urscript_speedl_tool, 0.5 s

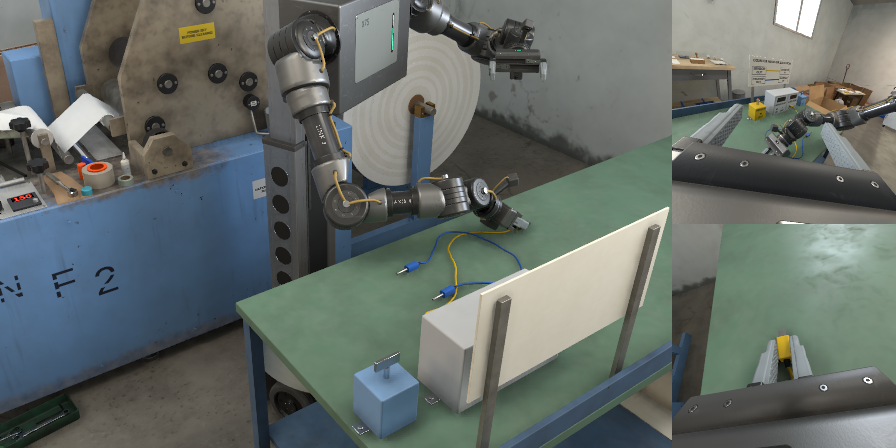R 456 894 1506, 72 57 38, 47 0 -88, 18. L 449 573 1679, -20 7 -98, -98 4 20, 110. Base. Camera 912, 0 51 86, 100 0 0

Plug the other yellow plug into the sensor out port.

speedl(in_tool([0.023, 0.016, -0.031, -0.07, 0.00, 0.05]), a=5) # right
rq_move(255) # right
speedl(in_tool([0.000, 0.000, 0.000, 0.00, 0.00, 0.00]), a=5) # left
rq_move(0) # left
set_base([0.000, 0.000, 0.000])
